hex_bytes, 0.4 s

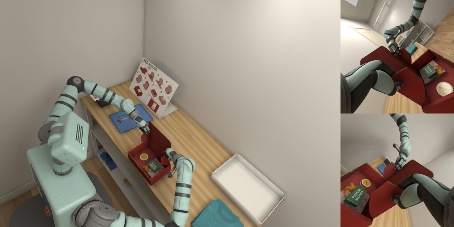R 99 1023 692, -9 92 38, -49 -37 79, 0, tips 13 36 102, 18 45 103, 3 47 104. L -36 1023 847, 36 92 -14, -72 37 59, 0, tips 13 -36 101, 16 -46 103, 4 -46 104. Base. Camera 2012, 8 70 71, 99 -11 0

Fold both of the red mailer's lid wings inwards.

83980181888385F800FFF8008008008008008008008008008377F781D780858803FFF800800800800800800800800800800800800
